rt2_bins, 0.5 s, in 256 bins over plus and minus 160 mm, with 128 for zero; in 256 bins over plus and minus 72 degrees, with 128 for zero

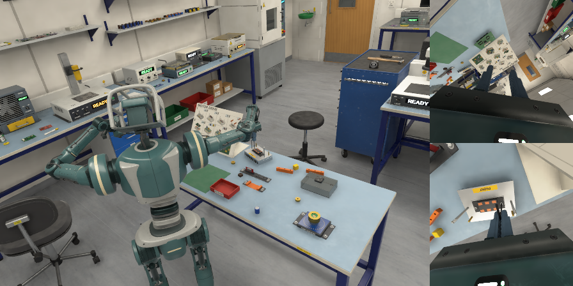R 428 -670 901, -1 0 -100, 97 24 -1, 3. L 502 54 1140, 49 -68 -55, 76 3 65, 36. Base. Camera -1157 6 1883, 84 -22 -50, -32 -94 -12

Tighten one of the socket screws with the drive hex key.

0 128 128 128 128 128 26 254 128 128 128 128 128 128 172 128 128 128
